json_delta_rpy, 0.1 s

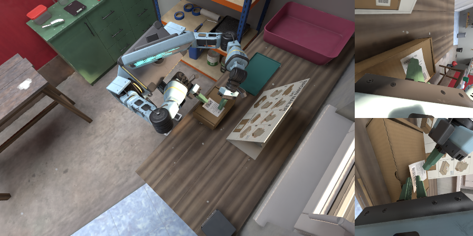R 464 5 917, 84 9 -54, 54 2 84, 12. L 562 17 912, -3 -69 -72, -51 -61 60, 0. Base. Camera 722 -455 1841, -33 27 -91, 80 58 -12

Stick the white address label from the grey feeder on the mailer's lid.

{"right": {"position": {"x": -7.8, "y": -2.0, "z": 0.8}, "rotation": {"roll": -1.0, "pitch": 2.2, "yaw": 3.0}}}
